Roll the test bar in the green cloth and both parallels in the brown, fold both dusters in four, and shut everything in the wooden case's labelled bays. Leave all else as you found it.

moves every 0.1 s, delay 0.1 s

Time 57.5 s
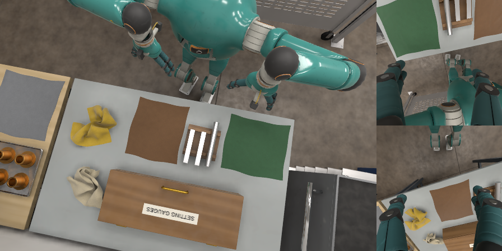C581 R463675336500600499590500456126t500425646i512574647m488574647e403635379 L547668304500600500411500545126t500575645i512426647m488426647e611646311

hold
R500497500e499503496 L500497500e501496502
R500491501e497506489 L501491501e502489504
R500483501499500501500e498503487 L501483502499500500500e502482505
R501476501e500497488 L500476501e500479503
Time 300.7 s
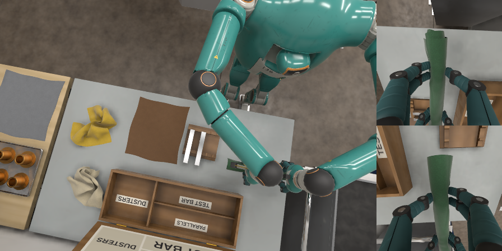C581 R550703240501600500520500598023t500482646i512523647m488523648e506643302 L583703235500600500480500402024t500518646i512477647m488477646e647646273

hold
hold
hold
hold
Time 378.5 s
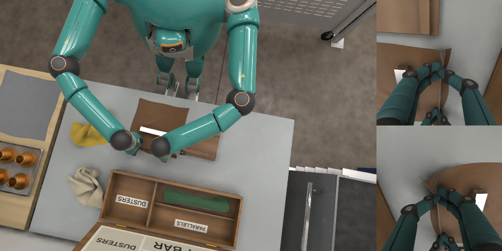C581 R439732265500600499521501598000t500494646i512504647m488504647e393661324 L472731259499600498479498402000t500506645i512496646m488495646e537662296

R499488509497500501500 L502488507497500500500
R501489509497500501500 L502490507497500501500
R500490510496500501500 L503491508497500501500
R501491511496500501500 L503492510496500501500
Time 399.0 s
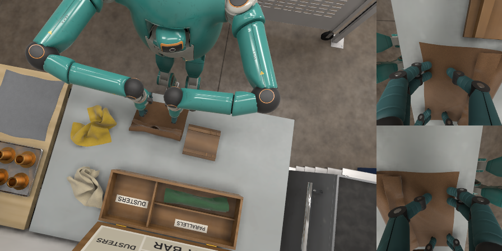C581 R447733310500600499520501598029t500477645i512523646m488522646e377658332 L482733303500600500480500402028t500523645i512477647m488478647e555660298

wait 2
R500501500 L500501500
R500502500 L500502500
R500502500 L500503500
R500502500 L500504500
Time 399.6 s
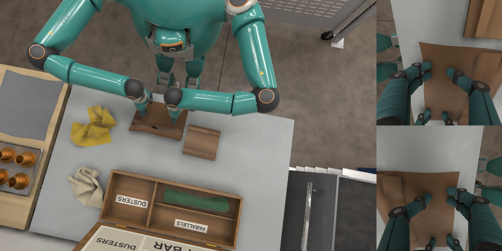C581 R447734310500600499520501598029t500477645i512522646m488522646e377658332 L482733303500600500480500402028t500523645i512478646m488478647e555660298

R500503500
L500503500m500499500
hold
Lt500501500
Ri500501501m500501501
Lm500498501
Li500499501
hold
Rt500504501i500497501m500497501 Lt500497501i500503501m500503501
R499502498t500504500i500496500m500496500 L500502498t500496500i500504500m500504500
R499502497t500505500i500495500m500495500 L500502497t500495500i500504500m500505500
R499502496t500506500i500495500m500495500 L500503497t500495500i500505500m500505500
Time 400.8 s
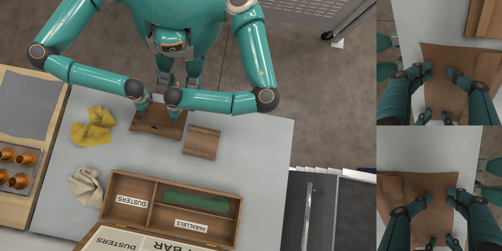C581 R447734310500600499520500598024t500479646i512520647m488520647e377658332 L482733303500600500480500402025t500522646i512480646m488480647e555661297

R499502496t500505500i500496500m500495500 L500503497t500495500m500505500
R499502497t500505500i500496500m500496500 L500502497t500495500i500504500m500505500
R499502497t500505500i500496500m500495500 L500502497t500495500i500504500m500505500
R499502497t500505500i500496500m500496500 L500503497t500495500i500504500m500505500
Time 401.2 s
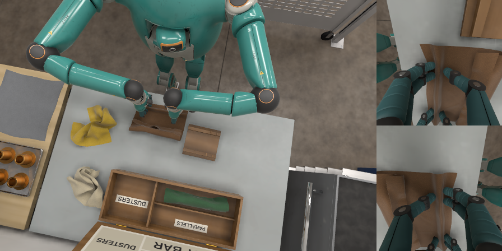C581 R447734308500600499520501598013t500485646i512515646m488514646e377658332 L481733301499600500480500402014t500516645i512485646m488486646e555661297

R499502498t500505500i500496500m500496500 L500503497t500495500i500504500m500504500
R499502498t500505500i500496500m500496500 L500503498t500496500i500504500m500504500
R499503497t500505500i500496500m500496500 L500503498t500496500i500504500m500504500
Rt500505500i500496500m500496500 L500503498t500496500i500504500m500504500
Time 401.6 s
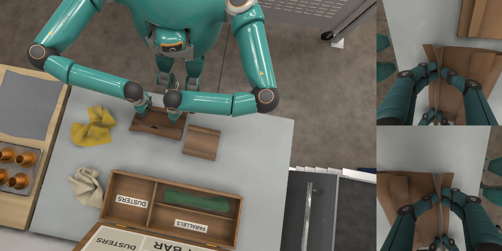C581 R446734307500600499520501598003t500490646i512510646m488510646e377658332 L481733300499600499480499402003t500510645i512490646m488491646e554661297

R500503499t500505500i500496500m500496500 Lt500496500i500504500m500504500
Rt500505500i500496500m500496500 L500503500t500496500m500504500
R500503501t500505500i500496500m500495500 Lt500501500i500504500m500505500
R500503501t500501500i500495500m500494500 Li500504500m500505500
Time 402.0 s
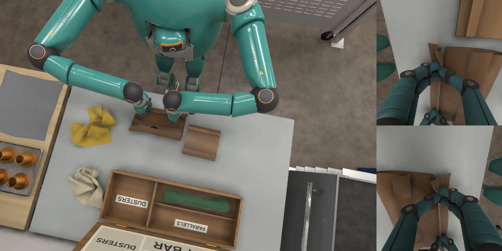C581 R446734306500600499520501598000t500494646i512507647m488507647e377658332 L481733299499600499480499402000t500507645i512493646m488495647e554660297

R500503501t500501499i500494500m500499499 Li500505500m500501500
Rt500509496i500495497m500494497 Li500505500
Rt500519491i500488494m500487494 Lt500494498i500503498m500505498
Rt500528484i500482490m500480490 Lt500484492i500510494m500512494
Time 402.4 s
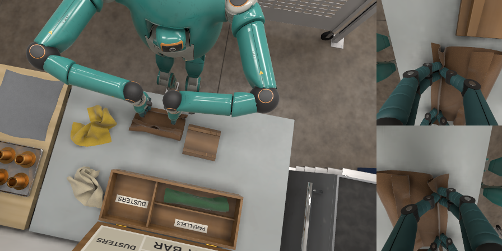C581 R446733306500600499520501598000t500493647i512505648m488506647e377658332 L481733300499600500480499402000t500510646i512497647m488497647e554661297

Rt500529482i500479488m500478488 Lt500476486i500517490m500519489
Lt500475485i500519490m500520489
hold
hold
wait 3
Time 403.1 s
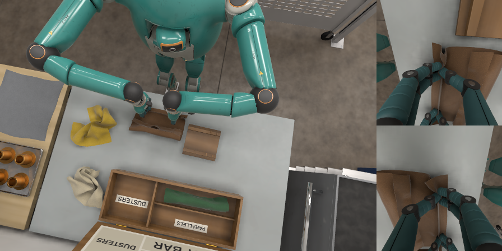C581 R446733306500600499520501598000t500495646i512505647m488506647e377658332 L481733300499600500480499402000t500508645i512497646m488498646e554661297

hold
R499502501501501500500 L501502500
R499500500 L501499499
R499496499502501500500 L501496498i500518490
R498492496 L500491495501501499500
R498489494502501500500 L500488493
